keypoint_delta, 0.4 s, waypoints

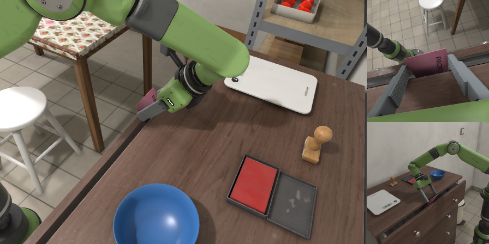R -35 428 457, -58 77 28, 44 0 90, 76. Camera 1384, 6 72 69, 100 -9 0

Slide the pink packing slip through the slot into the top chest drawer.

R500500500493500486507500514
